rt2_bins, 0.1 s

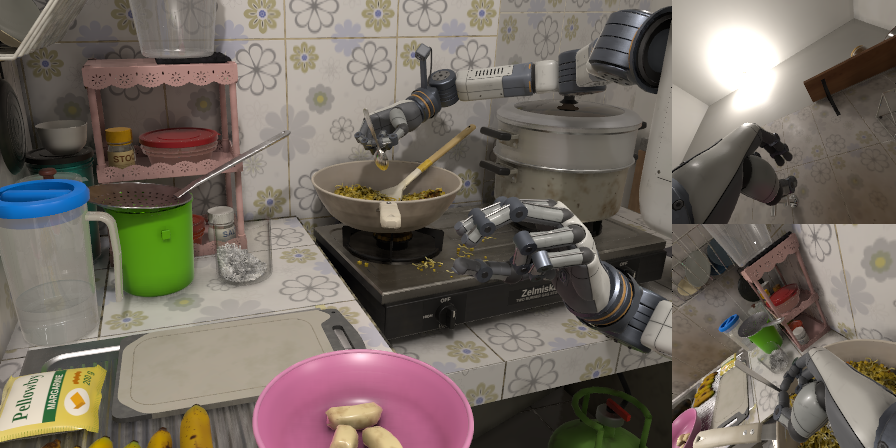R 301 -510 208, 47 76 -44, 78 -59 -18, 0, tips 18 37 106, 20 52 108, 7 45 64, -10 42 57, -22 41 52. L 427 59 250, 100 -9 -3, -5 -25 -97, 21, tips 15 -29 124, 23 -64 125, 6 -65 125, -10 -40 66, -21 -40 59. Camera 686 485 455, -28 -89 -35, -96 30 0

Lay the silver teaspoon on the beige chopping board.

0 134 133 133 115 134 131 255 128 128 128 128 128 128 128 128 128 128 128 128 128 128 128 128 128 128 128 128 128 201 128 128 128 128 128 128 128 128 128 128 128 128 128 128 128
